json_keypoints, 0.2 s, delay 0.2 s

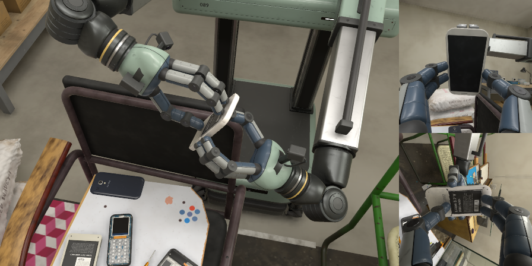R 629 -117 304, 16 86 -49, 9 48 87, 54, tips 0 -36 146, 12 35 146, -12 35 147. L 631 -102 270, -13 -85 50, -99 16 1, 58, tips 0 38 145, 12 -37 146, -12 -37 146. Camera 1014 -54 739, -61 -12 -78, -19 98 0
{"right": {"points": [610.0, -220.3, 362.8, 626.1, -135.0, 272.2, 632.4, -99.6, 336.6], "thumb": [0.0, -35.9, 145.6], "index": [11.5, 35.1, 146.3], "middle": [-11.5, 34.8, 146.7]}, "left": {"points": [647.1, 0.8, 209.3, 593.0, -95.4, 270.4, 669.7, -107.7, 269.4], "thumb": [0.0, 37.6, 145.0], "index": [11.5, -37.3, 146.4], "middle": [-11.5, -37.2, 146.4]}}

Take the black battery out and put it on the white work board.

{"right": {"points": [610.5, -216.1, 361.5, 626.6, -131.3, 270.5, 633.0, -95.7, 334.4], "thumb": [0.0, -35.9, 145.9], "index": [11.5, 35.3, 146.2], "middle": [-11.5, 35.0, 147.0]}, "left": {"points": [647.1, 0.7, 209.5, 600.4, -96.7, 270.5, 662.2, -106.6, 269.8], "thumb": [0.0, 9.0, 137.2], "index": [11.5, -14.4, 141.3], "middle": [-11.5, -14.4, 141.5]}}
